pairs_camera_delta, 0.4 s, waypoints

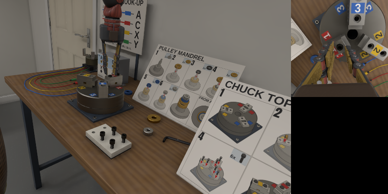R -151 -119 829, -11 91 40, -94 3 -33, 26. Camera 408, 11 -91 -41

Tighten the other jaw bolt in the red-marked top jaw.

position x=+6 y=-7 z=+4 rotation rx=+5.9 ry=-48.2 rz=-21.4
